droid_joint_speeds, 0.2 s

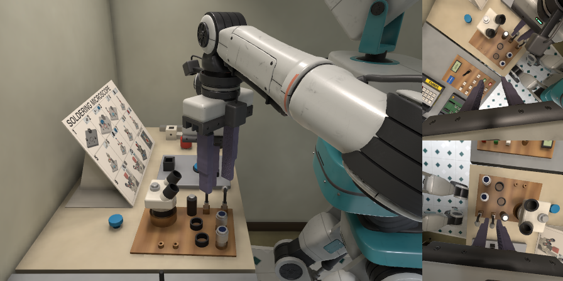R joints 92 1 -89 80 -87 89 -18, 434 80 109, -1 5 -100, 99 13 -1, 22. L joints 120 57 -97 112 -68 101 21, 391 260 236, 0 0 -100, -57 -82 0, 50. Torso joints 279. Base. Camera 344 713 535, 12 -89 -43, -99 -15 3

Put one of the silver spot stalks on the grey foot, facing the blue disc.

[-0.10, -0.02, -0.08, -0.03, -0.08, -0.09, -0.01, 0.83, 0.00, 0.00, 0.00, -0.01, 0.00, 0.00, 0.00, 0.61, 0.000, 0.000, 0.000, 0.00]
